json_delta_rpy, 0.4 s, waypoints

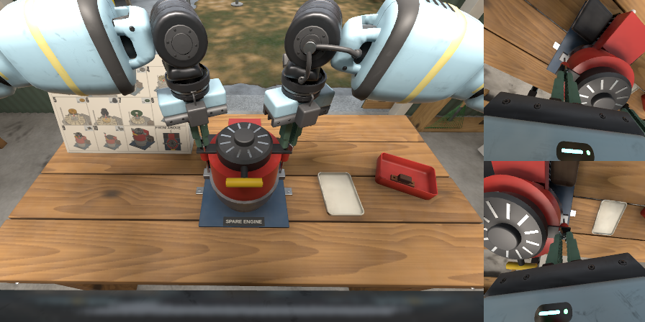R 490 -99 221, 0 -1 -100, 33 -94 1, 10. L 492 87 221, 0 0 -100, 33 -94 0, 4. Base. Head 0 52. Camera 180 0 545, 62 0 -79, 0 -100 0

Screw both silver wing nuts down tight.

{"right": {"position": {"x": 0.3, "y": 0.0, "z": -0.3}, "rotation": {"roll": -0.1, "pitch": 0.0, "yaw": -1.3}, "grip": 0.00}, "left": {"position": {"x": -0.1, "y": -0.5, "z": 0.1}, "rotation": {"roll": -0.1, "pitch": 0.0, "yaw": -1.4}, "grip": 0.00}, "base": {"forward": 0.0, "left": 0.1, "turn_left": 0.0}}
